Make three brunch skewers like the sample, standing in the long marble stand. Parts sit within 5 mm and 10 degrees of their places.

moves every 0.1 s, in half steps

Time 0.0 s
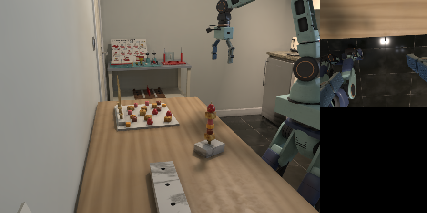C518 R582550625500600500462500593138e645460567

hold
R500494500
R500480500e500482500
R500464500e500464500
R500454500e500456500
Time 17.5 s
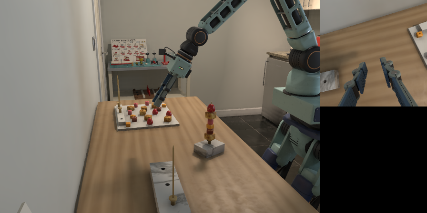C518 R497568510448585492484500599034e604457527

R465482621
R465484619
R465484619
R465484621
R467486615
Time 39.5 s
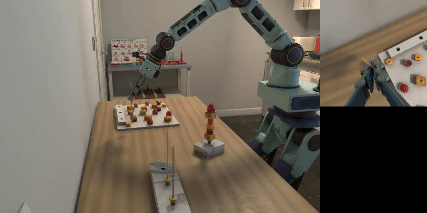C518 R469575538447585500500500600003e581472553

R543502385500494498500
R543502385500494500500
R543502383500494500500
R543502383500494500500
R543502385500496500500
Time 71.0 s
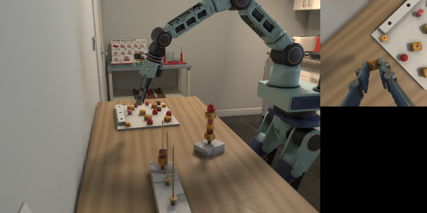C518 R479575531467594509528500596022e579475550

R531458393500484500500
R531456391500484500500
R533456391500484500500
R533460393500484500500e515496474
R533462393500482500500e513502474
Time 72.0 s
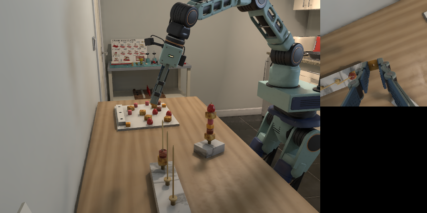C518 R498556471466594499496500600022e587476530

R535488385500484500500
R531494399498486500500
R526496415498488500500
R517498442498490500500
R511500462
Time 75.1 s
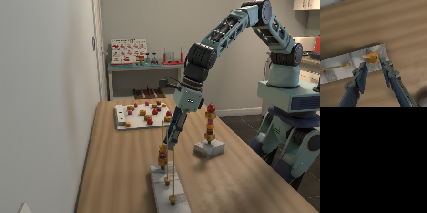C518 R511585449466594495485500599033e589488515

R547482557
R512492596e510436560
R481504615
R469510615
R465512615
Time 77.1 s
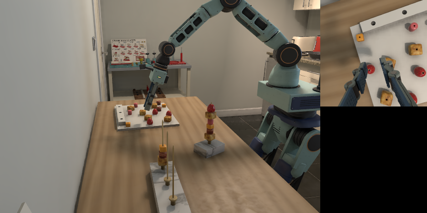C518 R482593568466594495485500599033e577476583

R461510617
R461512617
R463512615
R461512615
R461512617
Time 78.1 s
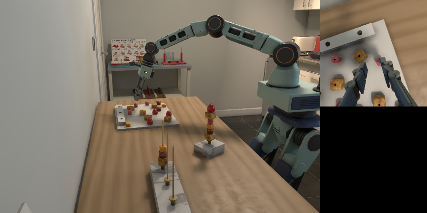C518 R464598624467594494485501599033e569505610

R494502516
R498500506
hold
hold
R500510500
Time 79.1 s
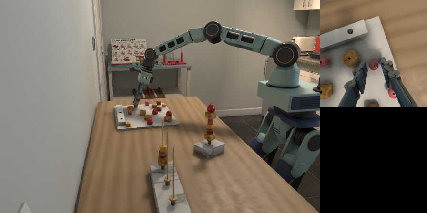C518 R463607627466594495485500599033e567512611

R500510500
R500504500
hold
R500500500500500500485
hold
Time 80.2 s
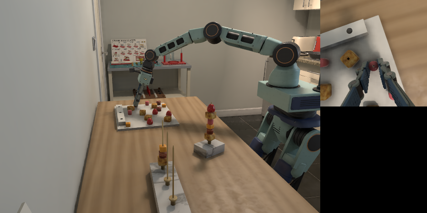C518 R463607627466594495485500599021e567512611

R504444494
R505426480
R513430444
R522446407e521422471
R525456387
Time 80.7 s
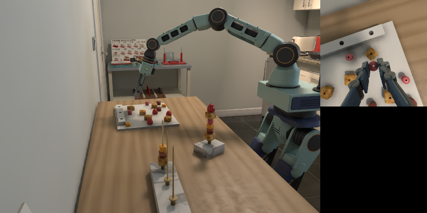C518 R466590612465594495485500599021e572496607

R527462385
R527466387
R527466385
R527466385
R527466383
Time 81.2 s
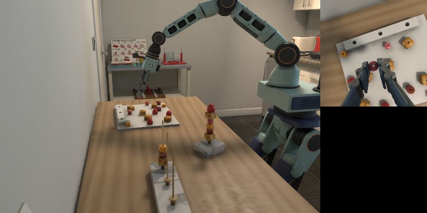C518 R474581581466594495485499599021e577479592

R527466387
R527464383
R527466385
R525468387
R525466385
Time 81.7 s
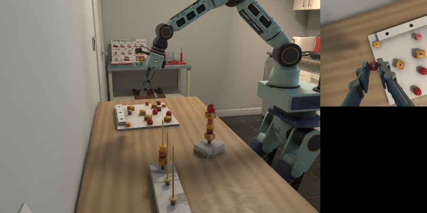C518 R481571549466594495485500599021e582469575

R525464387
R527466385
R527466383e511492452
R525468385
R525468383
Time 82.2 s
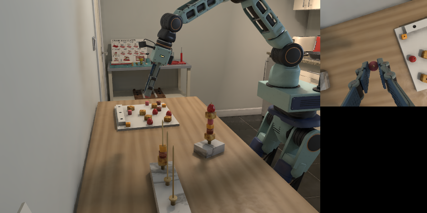C518 R488562518466594495485500599021e586466560

R527470385
R527474381
R527478383
R527482383
R527486381
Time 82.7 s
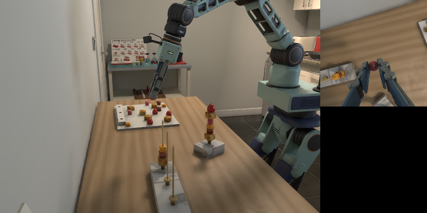C518 R496556486466594495485500599021e587469544

R527490379
R527494379
R525496381
R521498393
R520500411
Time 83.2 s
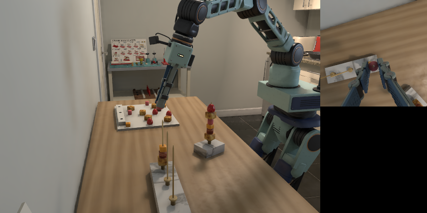C518 R503554455466594495485500599021e586482524

R514500436
R507500462
R504500484
hold
R500500500
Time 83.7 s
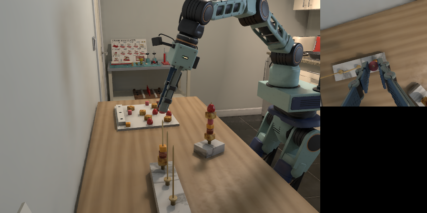C518 R504554448466594495485500599021e586489517

hold
hold
R500510500
R500520502
R498528502
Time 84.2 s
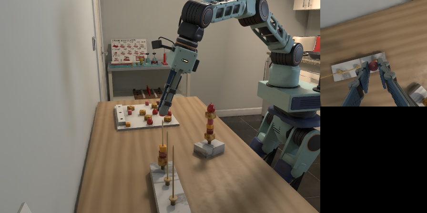C518 R504557448466594495485500599021e586489518

R498528500
R500532500
R500538500
R500554500e490510502
R500570500e488516502
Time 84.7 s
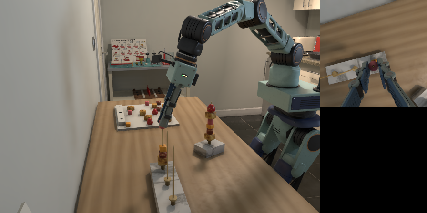C518 R504569448466594495485500599021e585491518

R500574500
R500564500
R500544500
R500524500500500500511
R502510500
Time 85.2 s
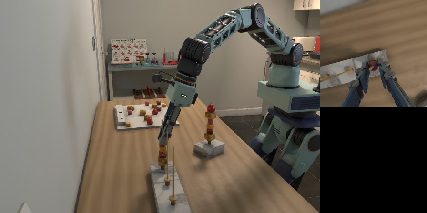C518 R504582448466594495485500599026e583495517

hold
R500500500
hold
hold
R512496502
R526490505500500500512
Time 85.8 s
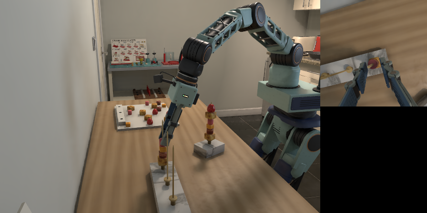C518 R506581448466594495485500599032e583494517

R552482511
R567476522500502500500
R543484557500508500500
R508496592500514498500
R475510615502520498500
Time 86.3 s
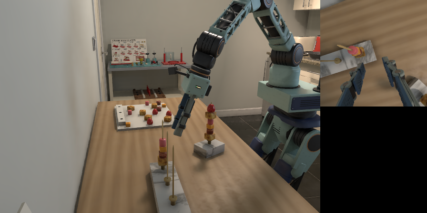C518 R515578463465594497493501600044e591477525

R461514617502522498500
R457516615500520498500
R453516617500520500500e481488547
R455516617502522500500e479492545
R455516615502522498500e481496540
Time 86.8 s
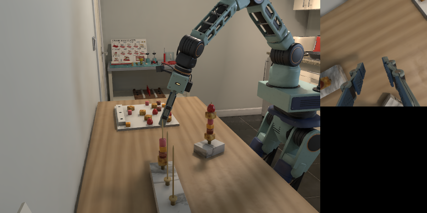C518 R503583494466594504513500599044e587472537

R457514611500520500500e481498537
R457514613500520500500
R455514613500520500500
R455518613500520500500
R455516613502522500500
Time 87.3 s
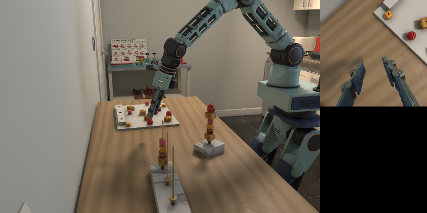C518 R490587526468594510531500595044e582473548

R455516617502522500500
R457516613500520500500
R457516613500520500500
R455514611500520502500
R455514611500520502500
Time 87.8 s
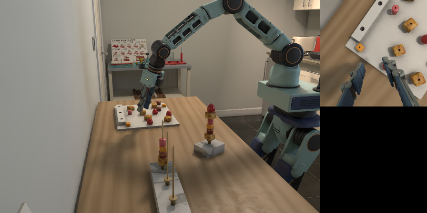C518 R478591557470594516549500587044e574479558

R457516615502520500500
R457516617500522500500e467542551
R455516613500520502500e469546553
R455516613500520502500
R455516613502520500500
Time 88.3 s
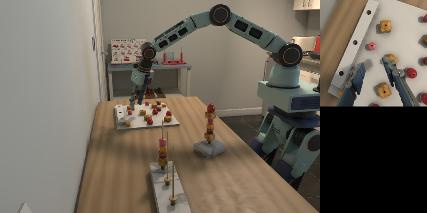C518 R466595588475594522565500576044e565491572

R455516611502520500500
R461514599500518502500
R466512587500516502500
R476508561502510502500
R485504534502506502500
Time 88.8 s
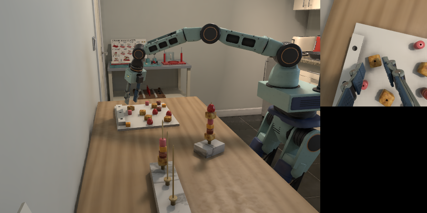C518 R458599611478594525575500566044e558511582

R492500514
hold
hold
R500500500
R500502500
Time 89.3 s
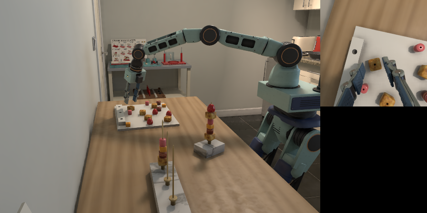C518 R457599612478594526576500565044e558513582

R500508500500502500500
R500518500500504500500
R500534500
R500544500500502500500
R498536500
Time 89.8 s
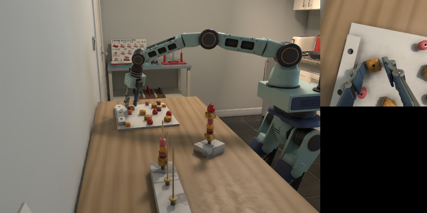C518 R457606612479594526577500564044e557517582

R498526498
R500512500
hold
hold
R500500500500500500485
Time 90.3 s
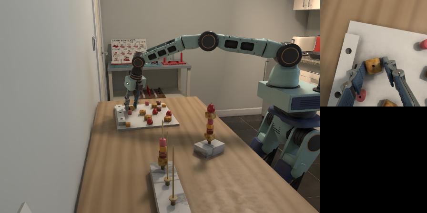C518 R457608612478594526577500564044e556519582

hold
hold
hold
hold
hold
R500488500500500500496
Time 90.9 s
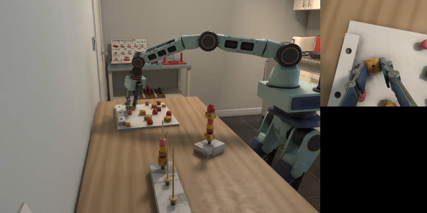C518 R457608612478594526577500564032e556519582

R500470498
R502444492
R505428480500496500500
R517430446500490500500
R528442409500484500500
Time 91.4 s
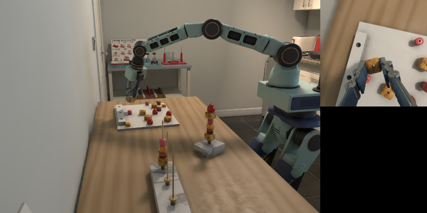C518 R459593604476594525574500568032e559506579

R531452389500480498500
R533458387500480498500e531428461
R533464389500480498500
R533464387500480498500
R531464385498480498500
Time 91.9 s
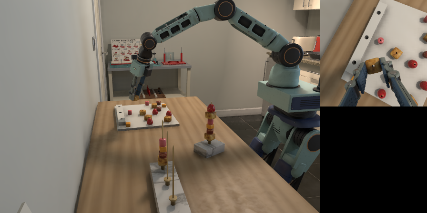C518 R468582572472594521559500581032e568486567

R531462385498478498500
R531464389500480498500
R533464387500480500500
R531464387500480500500
R531462385500478500500
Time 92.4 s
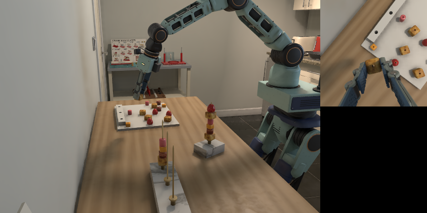C518 R477572541468594515542500591032e577476556

R533462385500478498500
R533464389500480498500
R531462385498480500500
R531464385500480500500e513496472
R531468385500478500500e511500470
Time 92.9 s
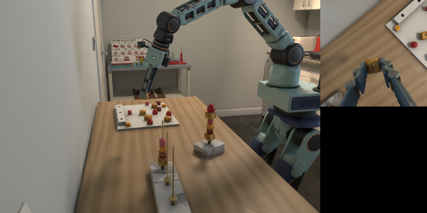C518 R486562510466594509524500597032e583472547

R531472387498478500500
R533474385498480500500
R533476381500480500500
R533484379500478500500
R533488381500478500500
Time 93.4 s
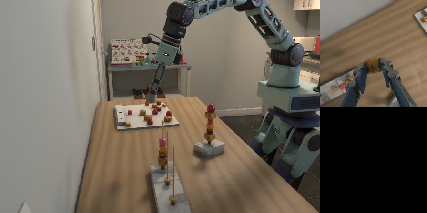C518 R495556478466594502504500600032e585476535

R533490381500478500500
R533492383500480500500
R529498395498482500500
R524500413498484500500
R516500440498488500500
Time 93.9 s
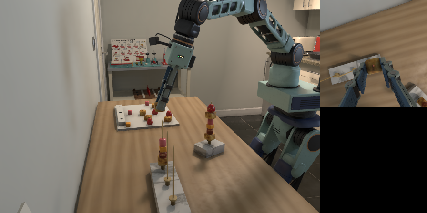C518 R503554451466594496487500599032e585487520

R509500462
R504500482500498502500
R500500494500498502500
hold
R500498502
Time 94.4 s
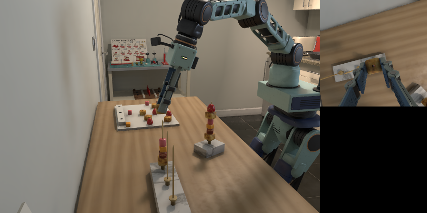C518 R504554447466594495485500599032e586490517

hold
hold
R502512500
R504522502
R504528502
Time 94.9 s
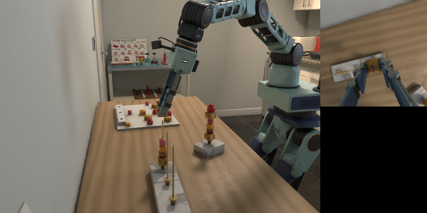C518 R504557447466594495485500599032e586489517

R502530500
R500540500
R500548500
R500558502
R500560500
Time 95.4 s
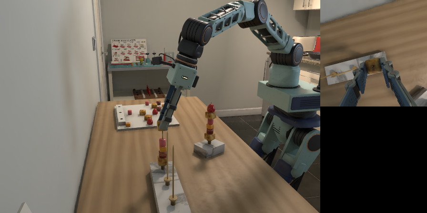C518 R504570448466594495485500599032e585491517

R500550500
R502532500500500498512
R502514500
R500504500500500500500
hold
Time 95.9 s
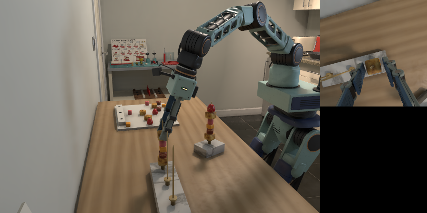C518 R504576447466594495485500599044e584493516

hold
hold
R512496502e500486510
R528490505e510468516
R554480513
R573476524
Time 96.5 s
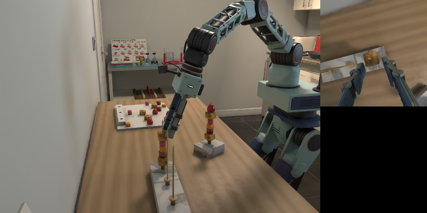C518 R511574449466594495485500599044e587486519

R552486561
R519504600
R491518622
R481520623
R479522621
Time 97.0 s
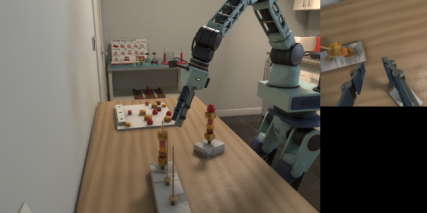C518 R515575474465594495485500599044e593469535

R477522621
R475524625
R475522623
R477522621e490490564
R477522621
